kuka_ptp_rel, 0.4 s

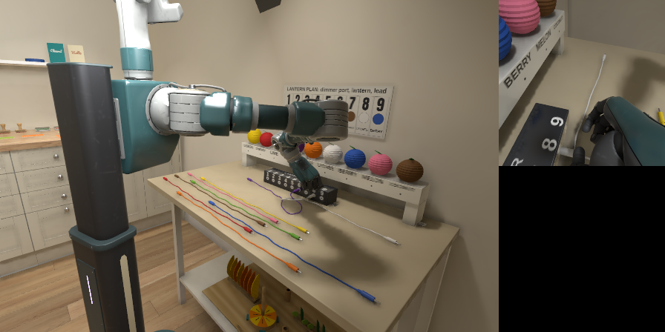R joints 86 57 -107 103 -125 93 0, 539 -347 74, 48 -6 -88, -45 -87 -19, 12, tips 17 28 107, 17 66 108, 6 43 74, -10 41 66, -21 39 59. Torso joints 704. Base. Camera -419 -596 442, 84 47 -29, 49 -87 2

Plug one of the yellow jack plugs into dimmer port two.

PTP_REL {A1 -1.15, A2 -0.73, A3 1.93, A4 1.23, A5 6.01, A6 9.51, A7 13.24}
GRIP(14.2)
SET_thumb({thumb_x 0.3, thumb_y -1.3, thumb_z 0.9})
SET_index({index_x -0.2, index_y 1.0, index_z 0.3})
